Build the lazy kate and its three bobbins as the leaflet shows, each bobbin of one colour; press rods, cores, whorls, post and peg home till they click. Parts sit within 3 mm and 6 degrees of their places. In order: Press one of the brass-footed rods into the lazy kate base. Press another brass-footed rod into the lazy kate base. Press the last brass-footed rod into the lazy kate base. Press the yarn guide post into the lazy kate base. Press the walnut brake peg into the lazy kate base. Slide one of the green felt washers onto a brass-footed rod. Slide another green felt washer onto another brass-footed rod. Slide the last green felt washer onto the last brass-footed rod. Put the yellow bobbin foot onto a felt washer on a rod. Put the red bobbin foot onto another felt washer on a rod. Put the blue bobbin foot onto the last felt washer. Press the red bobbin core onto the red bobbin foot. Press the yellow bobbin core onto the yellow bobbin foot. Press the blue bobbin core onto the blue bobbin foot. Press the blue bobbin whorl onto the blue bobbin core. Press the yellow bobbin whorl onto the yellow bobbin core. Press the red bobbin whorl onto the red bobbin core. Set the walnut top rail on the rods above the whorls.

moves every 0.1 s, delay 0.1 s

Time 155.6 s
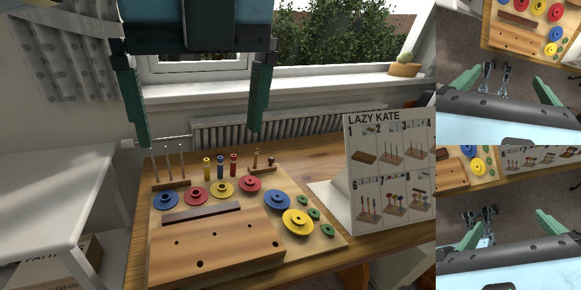C532 R588524295501600499596500528110e635507248 L495524297500600501596499528110e433505266 E484531

hold
B500499500
B501496501
B501493502
B502489502
B503486503
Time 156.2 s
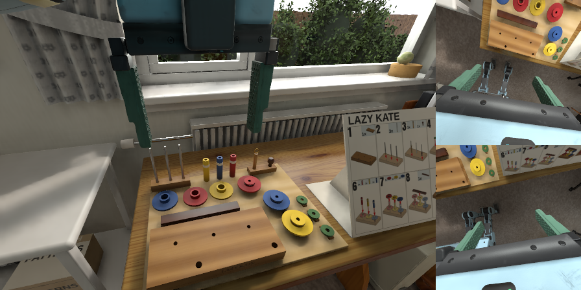C532 R588524295501600499596500528110e635507248 L495524297500600501596499528110e433505266 E484531

B503482504
B504479504
B504476505
B505474506
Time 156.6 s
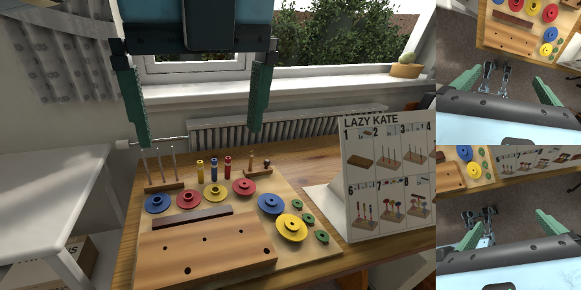C532 R588524295501600499596500528110e635507248 L495524297500600501596499528110e433505266 E484531

B506472506
B506469506
B506467507
B506465508
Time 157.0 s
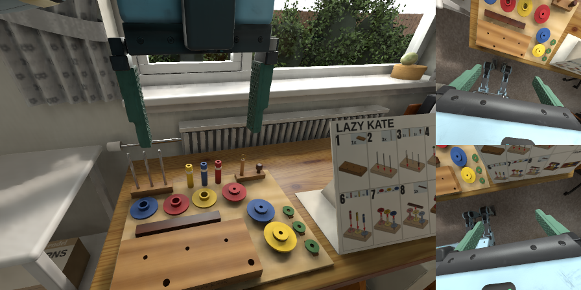C532 R588524295501600499596500528110e636507248 L495524297500600501596499528110e433505266 E484531

B507464508
B507463508
B507462508
B507461508
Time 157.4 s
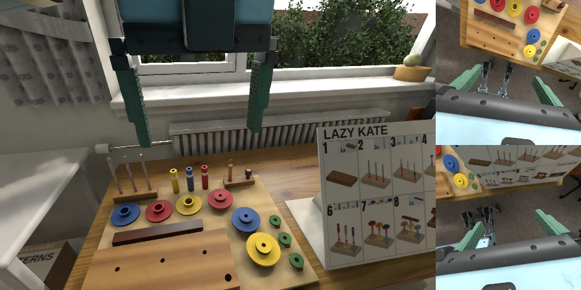C532 R588524295501600499596500528110e635507248 L495524297500600501596499528110e433505266 E484531

B508461508
B508462508
B507463508
B506464508
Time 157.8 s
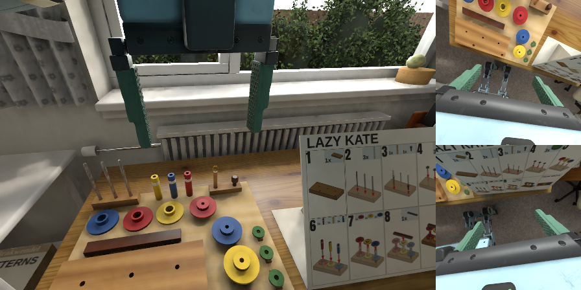C532 R588524295501600499596500528110e635507248 L495524297500600501596499528110e432505266 E484531

B506464508
B507466507
B507468507
B506471506
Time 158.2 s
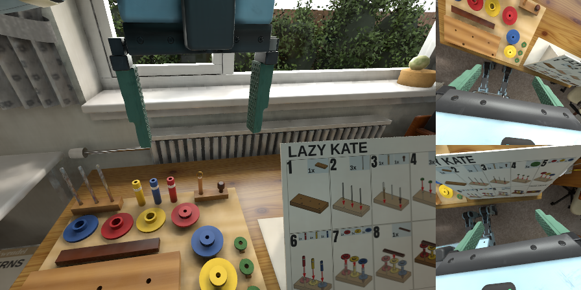C532 R588524295500600499596500528110e635507248 L495524297500600501596499528110e432505266 E484531

B505473506
B504475505
B504478505
B503481504
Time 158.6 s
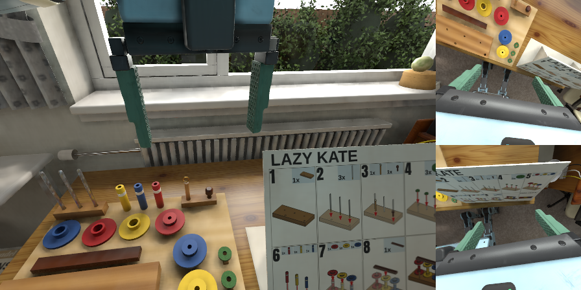C532 R588524295500600499596500528110e635507248 L495524297500600501596499528110e432505266 E484531

B503485503
B502488502
B502492502
B501495501
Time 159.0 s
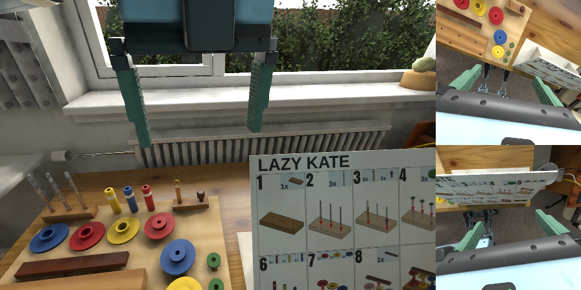C532 R588524295500600499596500528110e635507248 L495524297500600501596499528110e433505266 E484531

hold
hold
hold
E509511
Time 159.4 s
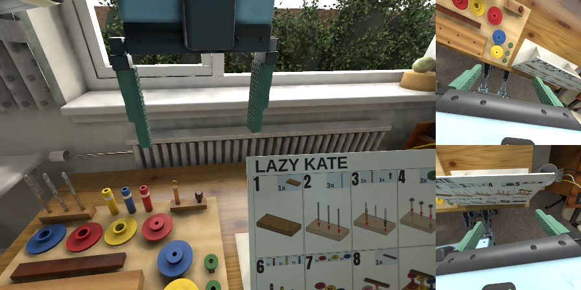C532 R588524295501600499596500528110e635507248 L495524297500600501596499528110e433505266 E484531

E528533
E546554
E551560
E538544
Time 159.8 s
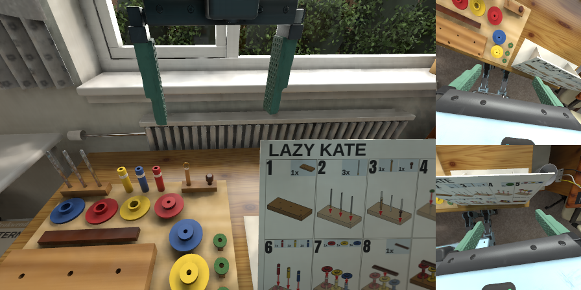C540 R595521285500600499599500516110e637504232 L503521298500600501599499516110e438502275 E491540

hold
hold
hold
hold
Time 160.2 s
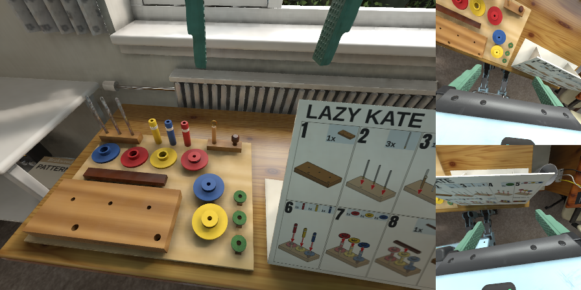C547 R600519276500600499600500506110e636502220 L509519298501600501600499506110e442500282 E497546

hold
hold
L494499505500498500460e494495498
L486498510500495500460e486492496
L474503518500493500460e477497499
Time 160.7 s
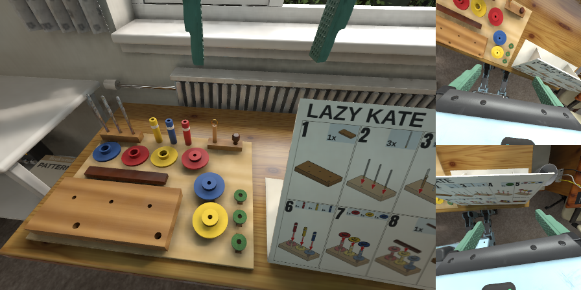C547 R600519276500600499600500506110e636502220 L508519300500600501600499508110e441499282 E497546

L466509525500492500500
L462514528500492500500
L461517528500492500460
L462518528500493500460e470509501
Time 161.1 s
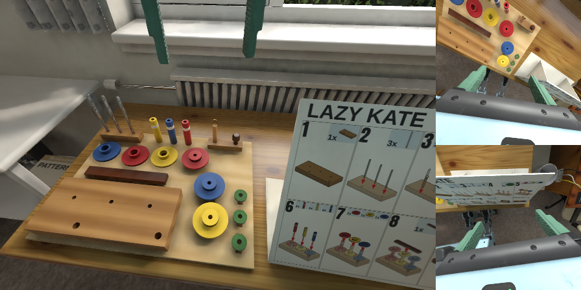C547 R600519276500600499600500506110e636502220 L493523310501600501598499520084e430500282 E497546

L462518528500493500460e471504497
L462518528500493500462e474507498
L462519528500494500500e477511500
L462520528500494500500
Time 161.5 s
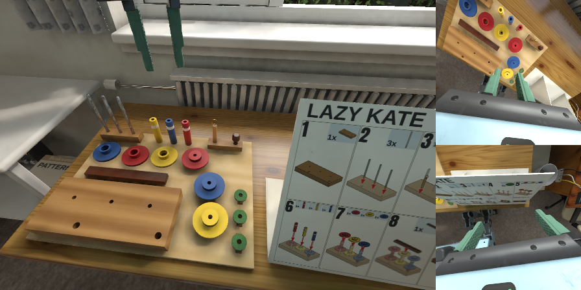C547 R600519276500600499600500506110e636502220 L476531323501600501595499530026e417504282 E497546

L462520527500493501500
L463521526500493501500
L463521527500494500500
L463522527500494500500
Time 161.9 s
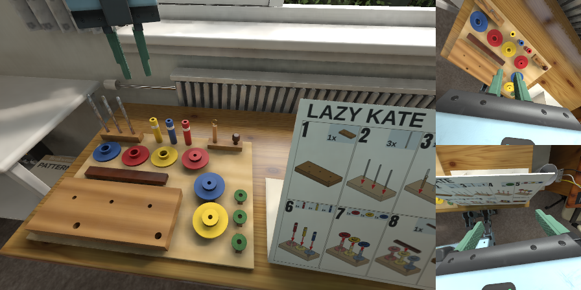C547 R600519276500600499600500506110e636502220 L459540334501600500592499540024e409511282 E497546

L463523527500493500500
L464524526500493500500e492510500
L466524525501493500500
L471522521501493500500
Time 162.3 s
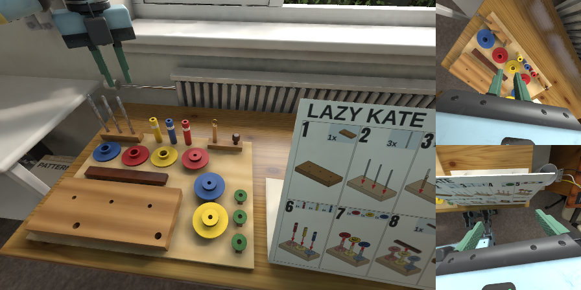C547 R600519276500600499600500506110e636502220 L443550346501600500587499549024e404516283 E497546

L478520516500494500500
L488514509500496501500
L495508504500497501500
hold
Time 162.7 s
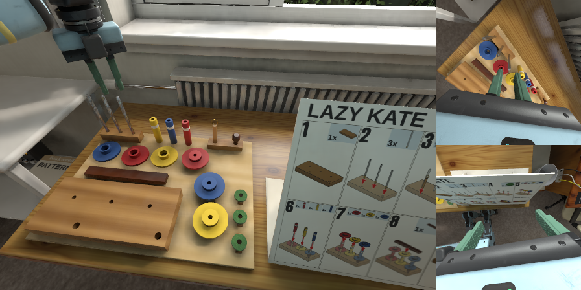C547 R600519276500600499600500506110e636502220 L435558352501600500583499556024e403521284 E497546

L500501500
hold
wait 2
L500506501501500500500
L500514502
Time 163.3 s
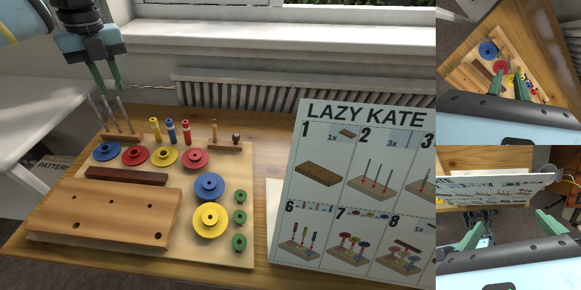C547 R600519276500600499600500506110e636502220 L435558352501600500583499556024e403521284 E497546

L500524502
L500528501
L500524500501501500500
L500516500
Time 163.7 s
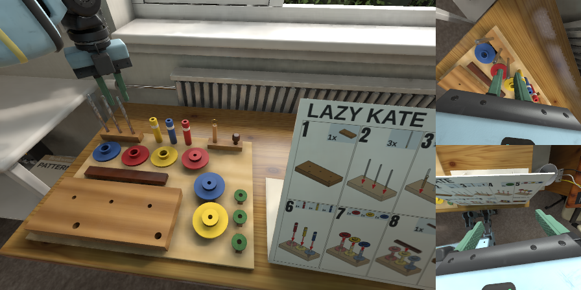C547 R600519276500600499600500506110e636502220 L435567353501600501583499556024e401526284 E497546

L500508500
L500502500
hold
hold
L500500500500500500476
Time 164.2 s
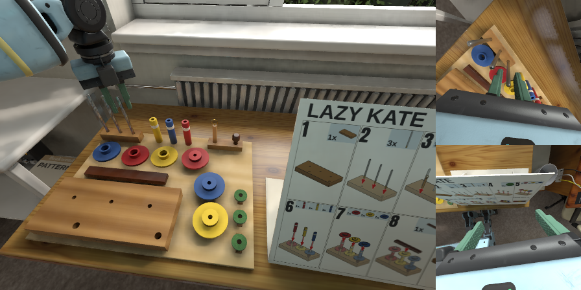C547 R600519276500600499600500506110e636502220 L435572353500600502583499556024e400528284 E497546

hold
hold
hold
hold
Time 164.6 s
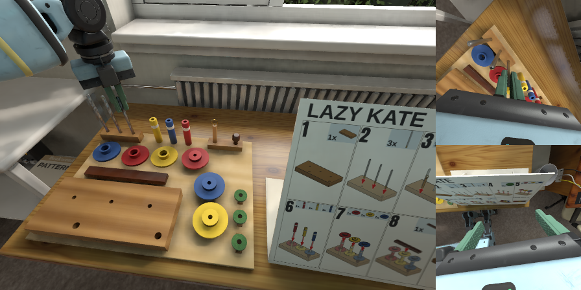C547 R600519276500600499600500506110e636502220 L435572353500600502583499556007e400528284 E497546

hold
L500497500
L500492500
L500484500e503489500
L500478500e505486500
L501476493500499500500e498486495
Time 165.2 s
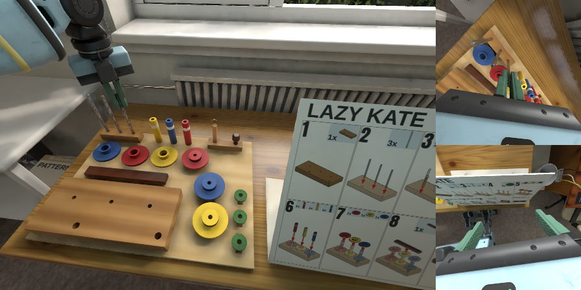C547 R600519276500600499600500506110e636502220 L435568353501600502583498556007e401526283 E497546

L503478479500497500500e486489490
L503483466500496500500
L504487457500496500500
L505491453499496500500
